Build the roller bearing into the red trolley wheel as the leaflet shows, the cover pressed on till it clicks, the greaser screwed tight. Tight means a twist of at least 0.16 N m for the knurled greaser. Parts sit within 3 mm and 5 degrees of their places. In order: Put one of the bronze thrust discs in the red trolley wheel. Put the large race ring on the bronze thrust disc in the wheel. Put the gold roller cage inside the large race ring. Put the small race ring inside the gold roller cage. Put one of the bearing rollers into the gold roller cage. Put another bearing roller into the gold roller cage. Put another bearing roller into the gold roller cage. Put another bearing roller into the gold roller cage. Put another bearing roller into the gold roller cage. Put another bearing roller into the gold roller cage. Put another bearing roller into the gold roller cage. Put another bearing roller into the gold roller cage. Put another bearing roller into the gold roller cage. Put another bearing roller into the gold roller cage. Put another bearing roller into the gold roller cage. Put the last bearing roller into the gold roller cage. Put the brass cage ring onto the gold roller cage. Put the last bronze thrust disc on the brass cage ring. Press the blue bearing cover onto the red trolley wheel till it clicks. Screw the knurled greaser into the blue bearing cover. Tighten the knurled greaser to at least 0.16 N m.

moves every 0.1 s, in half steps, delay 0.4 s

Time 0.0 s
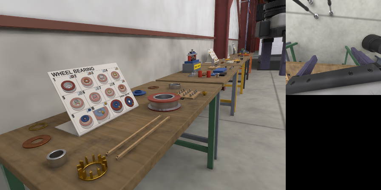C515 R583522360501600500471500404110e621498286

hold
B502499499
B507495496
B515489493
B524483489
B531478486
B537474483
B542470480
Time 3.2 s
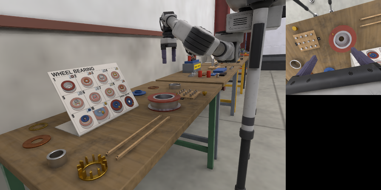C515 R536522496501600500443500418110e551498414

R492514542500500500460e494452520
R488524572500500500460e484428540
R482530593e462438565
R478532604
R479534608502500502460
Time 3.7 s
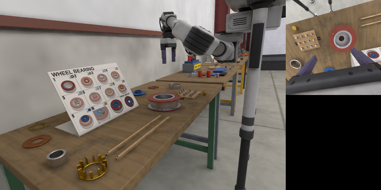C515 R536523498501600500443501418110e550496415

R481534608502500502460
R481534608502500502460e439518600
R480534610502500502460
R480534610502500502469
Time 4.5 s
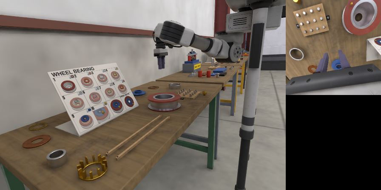C515 R528536538501600499443500418025e530486448

R480534610
R481534608
R479536608
R479536608503500504500
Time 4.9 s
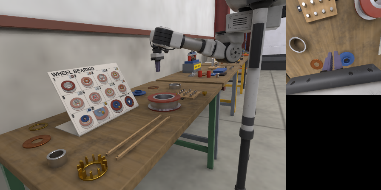C515 R524543560501600499443500418007e524489470

R481542606
R482546604
R483554597
R483560589
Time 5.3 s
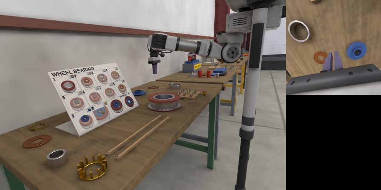C515 R520550583501600499443500418007e523494493

R488562564
R493556536
R495534515
hold
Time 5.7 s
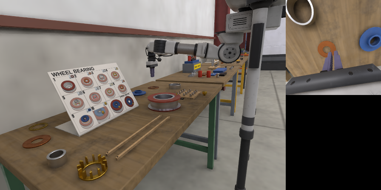C515 R516560604500600500444500417007e528500515

hold
hold
R506522499
R514546499
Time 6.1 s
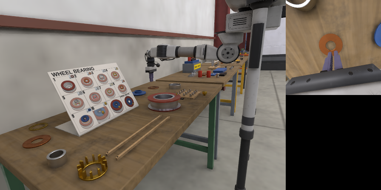C515 R514570613500600500443500417007e532507525

R518558500
R516554501
R510542500
R504528499500500500514
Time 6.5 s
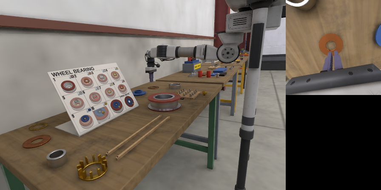C515 R515572614500600500444500417007e532508525

R500514500
hold
hold
hold
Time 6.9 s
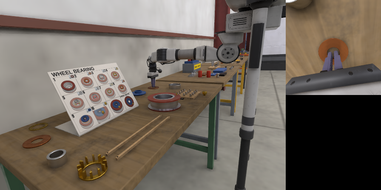C515 R518583614500600500444500417007e532513525

hold
R500498502
R500490502
R500478500
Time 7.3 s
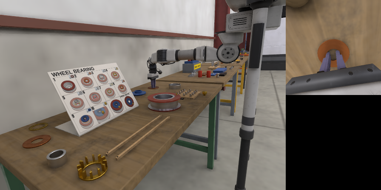C515 R518585613500600500444500417018e532514525

R500452492
R502432479
R504430458
R504440440
R504454420
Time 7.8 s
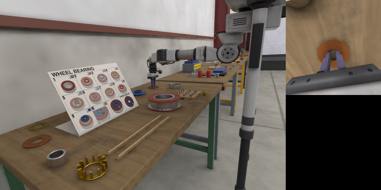C515 R518583614500600500444500417018e532513525

R507466405
R507478394
R508486390
R506494391498500498500
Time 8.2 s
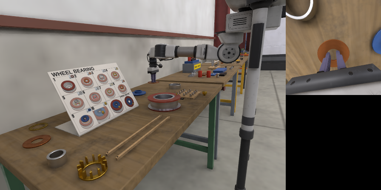C515 R519570606499600500444500417018e527505516

R506498391
R506500391
R508500390
R508500390
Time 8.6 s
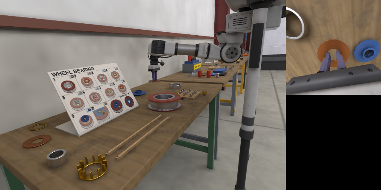C515 R520565588499600501444500417018e522500494

R506500389
R506500389
R506500391
R506500391
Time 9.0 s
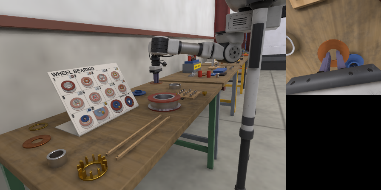C515 R522564562499600500444500417018e522498471

R506500391
R508500390498500498500
R508500390
R506500391
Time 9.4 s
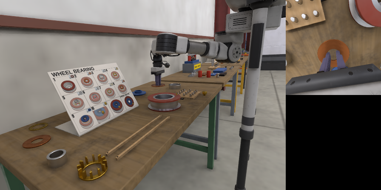C515 R523564539499600501443500417018e527497449

R506498391
R506498391
R507500394
R506500411
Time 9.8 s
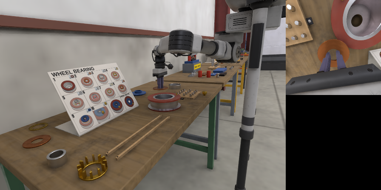C515 R525564516500600500443500418018e539497427

R505500434
R503502465
R500506488
hold
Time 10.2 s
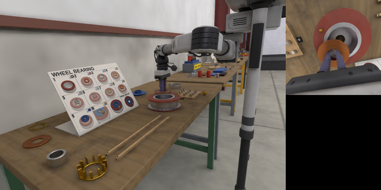C515 R526564493500600500443500418018e558498409

hold
hold
hold
R500504502
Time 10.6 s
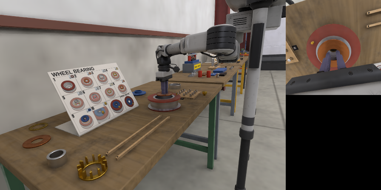C515 R527565484500600500443500418018e566499403

R499508504
R497510505
R497508505
R496508503
R498508502
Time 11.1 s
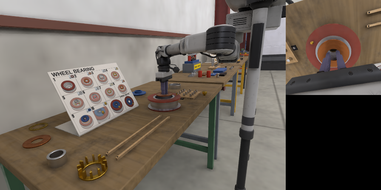C515 R527566485500600500444500417018e566499403

R500510500
R500510500
R500510500
R500512500
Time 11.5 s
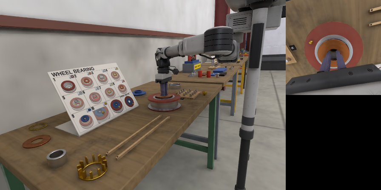C515 R526568485500600500443500417018e564500404

R502510500
R502508500
R502508500
R502510500
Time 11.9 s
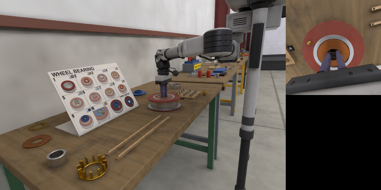C515 R526570486500600500444500417019e564501404

R502510500
R502510500
R502510500
R502510500
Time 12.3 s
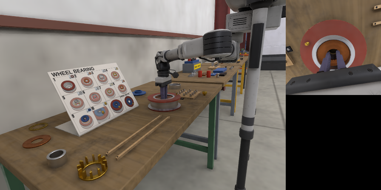C515 R526573486500600500444500417019e564502404

R502510500
R502510500
R502510500
R502508500
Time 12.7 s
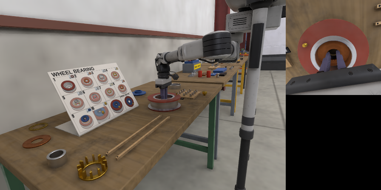C515 R526575486500600500444500417019e563503404

R502508500
R502510500
R502510500
R502510500
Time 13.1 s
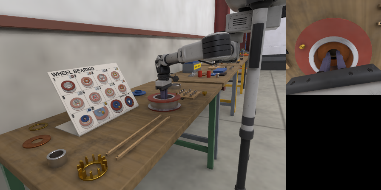C515 R526578486500600500444500417019e563505404

R502510500
R504512499500500500500
R504510499
hold
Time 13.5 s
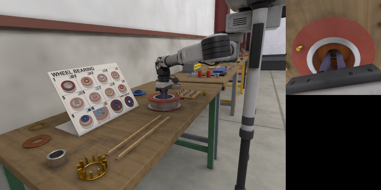C515 R526580486500600500444500417019e563506404

hold
R504502499500500498491
hold
hold
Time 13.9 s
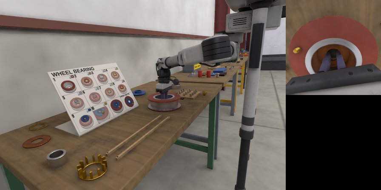C515 R526581486498600501444500417019e563506404

hold
R502502500
hold
R500496500
R500482500
R500462500e505490497
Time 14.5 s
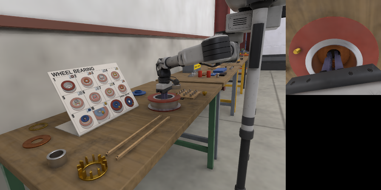C515 R526582486499600500443500417009e563507404

R500434500e508476498
R502422510500500500538e503460504
R511438536
R522462567
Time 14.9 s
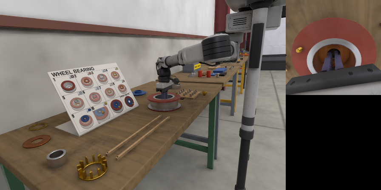C515 R526579485499600500443500417009e563506404

R527480591
R531490604502500498500
R534494607
R536496609
